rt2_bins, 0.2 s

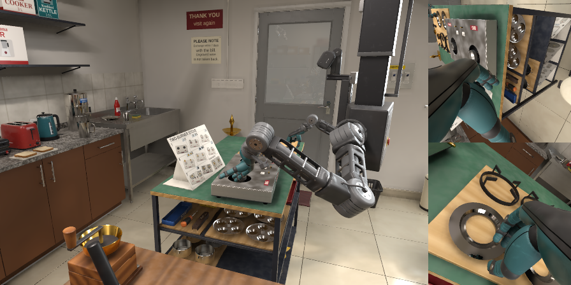R 473 -423 947, 0 2 -100, 98 19 0, 30, tips 15 24 124, 23 69 125, 6 69 125, -10 40 66. L 346 642 1105, 71 29 -64, -3 92 38, 96, tips 15 12 123, 21 -106 124, 4 -106 125, -13 -107 122. Base. Camera -154 1476 1496, 54 -80 -26, -83 -56 0

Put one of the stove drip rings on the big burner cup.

0 126 124 126 125 129 130 174 128 128 128 128 128 128 128 128 128 128 128 128 128 128 128 128 128 128 0 128 128 128 128 128 128 128 128 128 128 128 128 128 128 128
